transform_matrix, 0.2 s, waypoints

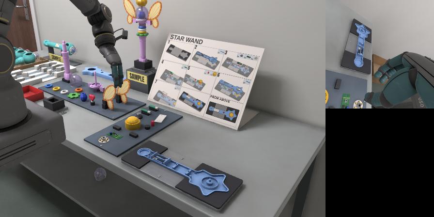R 410 -50 186, 2 -2 -100, -50 -86 1, 30, tips 13 18 105, 18 61 105, 3 61 105. Base. Camera -223 -732 527, 71 56 -43, 62 -79 0
matrix: 0.865 -0.502 0.017 0.410 -0.502 -0.865 -0.023 -0.050 0.027 0.012 -1.000 0.186; gripper: 0.030; thumb: 0.013 0.018 0.105; index: 0.018 0.061 0.105; middle: 0.003 0.061 0.105
base: 0.000 0.000 0.000

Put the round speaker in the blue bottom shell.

matrix: 0.865 -0.501 0.000 0.408 -0.501 -0.865 -0.001 -0.046 0.000 0.000 -1.000 0.179; gripper: 0.031; index: 0.018 0.060 0.105
